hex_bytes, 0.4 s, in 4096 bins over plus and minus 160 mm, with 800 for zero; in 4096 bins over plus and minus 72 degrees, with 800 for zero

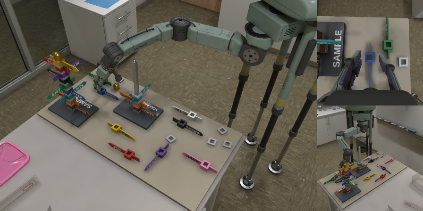R -281 964 1094, -36 90 24, 55 0 83, 48. Base. Camera 1802, 0 72 70, 100 0 0

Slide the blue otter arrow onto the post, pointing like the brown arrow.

7A27FA89780080080099A800800800
